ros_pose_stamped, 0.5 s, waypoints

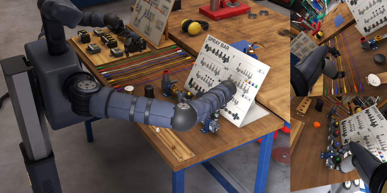R 618 -216 957, 0 -1 -100, 39 92 -1, 26, tips 14 26 124, 24 67 125, 6 67 125, -10 43 57, -21 41 51. L 496 327 1062, 0 0 -100, -98 -18 0, 60, tips 15 -9 124, 24 -84 125, 6 -85 126, -10 -40 66, -21 -39 60. Base. Camera -232 -1348 1985, 35 76 -55, 89 -45 -5
right_pose: {position: {x: 0.6181, y: -0.2161, z: 0.9573}, orientation: {x: 0.197, y: 0.980, z: -0.004, w: 0.000}}
right_gripper: {position: 0.0263}
right_thumb: {thumb_x: 0.0144, thumb_y: 0.0256, thumb_z: 0.1242}
right_index: {index_x: 0.0236, index_y: 0.0671, index_z: 0.1253}
right_middle: {middle_x: 0.0062, middle_y: 0.0667, middle_z: 0.1250}
right_ring: {ring_x: -0.0102, ring_y: 0.0426, ring_z: 0.0566}
right_little: {little_x: -0.0215, little_y: 0.0414, little_z: 0.0514}
left_pose: {position: {x: 0.4957, y: 0.3268, z: 1.0621}, orientation: {x: -0.769, y: 0.639, z: -0.002, w: 0.001}}
left_gripper: {position: 0.0604}
left_thumb: {thumb_x: 0.0147, thumb_y: -0.0090, thumb_z: 0.1244}
left_index: {index_x: 0.0239, index_y: -0.0840, index_z: 0.1254}
left_middle: {middle_x: 0.0059, middle_y: -0.0846, middle_z: 0.1255}
left_ring: {ring_x: -0.0103, ring_y: -0.0402, ring_z: 0.0662}
left_little: {little_x: -0.0212, little_y: -0.0395, little_z: 0.0598}
base: {forward: 0.0000, left: 0.0000, turn_left: 0.000}

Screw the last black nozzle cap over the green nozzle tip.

right_pose: {position: {x: 0.6174, y: -0.2160, z: 0.9558}, orientation: {x: 0.508, y: 0.861, z: -0.003, w: -0.001}}
right_gripper: {position: 0.0113}
right_thumb: {thumb_x: 0.0170, thumb_y: 0.0421, thumb_z: 0.1203}
right_index: {index_x: 0.0225, index_y: 0.0587, index_z: 0.1230}
right_middle: {middle_x: 0.0054, middle_y: 0.0580, middle_z: 0.1220}
right_ring: {ring_x: -0.0102, ring_y: 0.0436, ring_z: 0.0556}
right_little: {little_x: -0.0215, little_y: 0.0414, little_z: 0.0504}
left_pose: {position: {x: 0.4962, y: 0.3272, z: 1.0619}, orientation: {x: -0.769, y: 0.639, z: -0.001, w: 0.001}}
left_gripper: {position: 0.0601}
left_index: {index_x: 0.0239, index_y: -0.0842, index_z: 0.1254}
left_middle: {middle_x: 0.0059, middle_y: -0.0847, middle_z: 0.1255}
left_ring: {ring_x: -0.0103, ring_y: -0.0402, ring_z: 0.0661}
left_little: {little_x: -0.0217, little_y: -0.0393, little_z: 0.0592}
base: {forward: -0.0001, left: 0.0000, turn_left: 0.000}
